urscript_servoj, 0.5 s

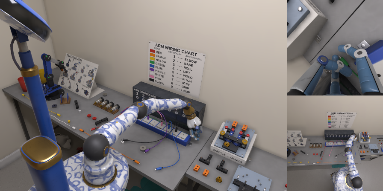R joints -13 90 -76 45 -121 -62 52, 715 -203 843, 10 -43 -90, -21 87 -44, 26, tips 0 28 102, 18 6 147, -13 8 146. Torso joints 570. Base. Camera -380 -598 1841, 67 52 -53, 62 -79 1
servoj([-0.2223, 1.5776, -1.3278, 0.7776, -2.1073, -1.0902, 0.9089])
rq_move(209)
set_thumb([0.000, 0.028, 0.102])
set_index([0.018, 0.006, 0.147])
set_middle([-0.013, 0.008, 0.146])
set_torso([0.570])
set_base([0.000, 0.000, 0.0000])

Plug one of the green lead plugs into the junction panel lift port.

servoj([-0.2201, 1.5068, -1.2247, 0.8139, -2.0555, -1.0484, 0.5304])
rq_move(208)
set_index([0.017, 0.006, 0.147])
set_middle([-0.013, 0.008, 0.147])
set_base([0.000, 0.000, -0.0002])
